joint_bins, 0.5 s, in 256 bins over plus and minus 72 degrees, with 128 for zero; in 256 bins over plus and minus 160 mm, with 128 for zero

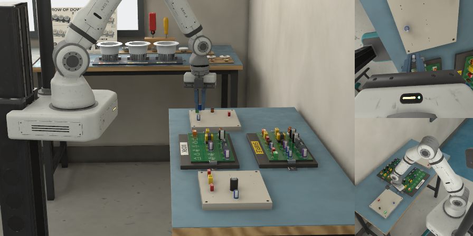R joints -22 30 121 1 29 -67, 473 173 93, 0 1 -100, 100 -3 0, 11. Torso joints 546. Base. Camera 670 -1866 680, -13 95 -29, 99 13 -1

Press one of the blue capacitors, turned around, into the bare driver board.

145 127 130 127 126 187 0 128 128 128 128
